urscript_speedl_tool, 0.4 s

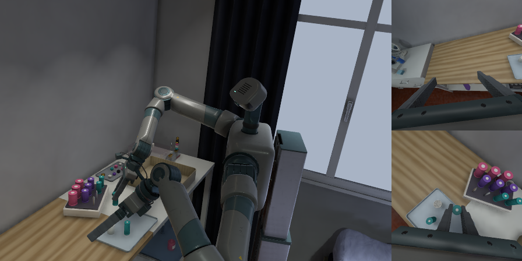R -280 913 1410, -42 90 -9, -22 0 98, 24. L -210 689 890, -68 73 -1, 21 22 95, 128. Base. Camera 1059, 4 36 93, 99 -10 0

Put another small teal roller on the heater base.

speedl(in_tool([0.133, 0.168, 0.008, -0.09, -0.01, 0.19]), a=5) # right
rq_move(255) # right
speedl(in_tool([0.000, 0.000, 0.000, 0.00, 0.00, 0.00]), a=5) # left
rq_move(0) # left
set_base([0.000, 0.000, 0.000])
